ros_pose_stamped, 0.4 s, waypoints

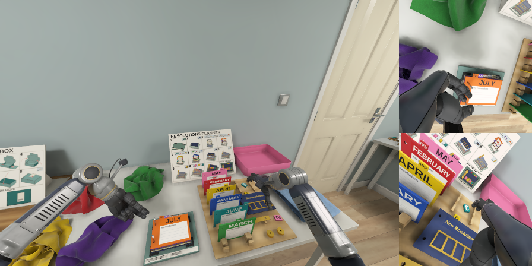R 522 -396 76, 0 0 -100, 100 0 0, 96, tips 15 -36 106, 21 130 107, 4 130 108, -12 131 105, -30 123 86. L 495 115 134, -48 -78 -39, -43 -17 88, 11, tips 15 -34 125, 23 -61 126, 7 -60 126, -10 -41 62, -22 -40 56. Base. Head -12 24. Camera 123 -20 615, 89 -19 -41, -21 -98 0
right_pose: {position: {x: 0.5220, y: -0.3965, z: 0.0757}, orientation: {x: -0.707, y: -0.707, z: -0.001, w: 0.002}}
right_gripper: {position: 0.0960}
right_thumb: {thumb_x: 0.0151, thumb_y: -0.0363, thumb_z: 0.1064}
right_index: {index_x: 0.0209, index_y: 0.1297, index_z: 0.1068}
right_middle: {middle_x: 0.0037, middle_y: 0.1300, middle_z: 0.1083}
right_ring: {ring_x: -0.0122, ring_y: 0.1308, ring_z: 0.1049}
right_little: {little_x: -0.0299, little_y: 0.1228, little_z: 0.0861}
left_pose: {position: {x: 0.4953, y: 0.1151, z: 0.1344}, orientation: {x: 0.761, y: -0.338, z: -0.074, w: 0.548}}
left_gripper: {position: 0.0115}
left_thumb: {thumb_x: 0.0151, thumb_y: -0.0340, thumb_z: 0.1246}
left_index: {index_x: 0.0234, index_y: -0.0607, index_z: 0.1261}
left_middle: {middle_x: 0.0066, middle_y: -0.0602, middle_z: 0.1256}
left_ring: {ring_x: -0.0096, ring_y: -0.0407, ring_z: 0.0616}
left_little: {little_x: -0.0216, little_y: -0.0396, little_z: 0.0555}
base: {forward: 0.0000, left: 0.0000, turn_left: 0.000}
head: {pan: -0.210, tilt: 0.420}

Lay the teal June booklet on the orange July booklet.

right_pose: {position: {x: 0.5225, y: -0.3965, z: 0.0755}, orientation: {x: -0.707, y: -0.707, z: -0.001, w: 0.002}}
right_thumb: {thumb_x: 0.0149, thumb_y: -0.0367, thumb_z: 0.1063}
right_index: {index_x: 0.0209, index_y: 0.1297, index_z: 0.1067}
right_middle: {middle_x: 0.0037, middle_y: 0.1302, middle_z: 0.1082}
right_ring: {ring_x: -0.0121, ring_y: 0.1309, ring_z: 0.1048}
right_little: {little_x: -0.0305, little_y: 0.1250, little_z: 0.0828}
left_pose: {position: {x: 0.4850, y: 0.0723, z: 0.1365}, orientation: {x: 0.701, y: -0.471, z: 0.074, w: 0.530}}
left_gripper: {position: 0.0116}
left_thumb: {thumb_x: 0.0143, thumb_y: -0.0341, thumb_z: 0.1246}
left_index: {index_x: 0.0234, index_y: -0.0597, index_z: 0.1251}
left_middle: {middle_x: 0.0066, middle_y: -0.0603, middle_z: 0.1256}
left_ring: {ring_x: -0.0095, ring_y: -0.0406, ring_z: 0.0651}
left_little: {little_x: -0.0209, little_y: -0.0379, little_z: 0.0578}
head: {pan: -0.210, tilt: 0.418}
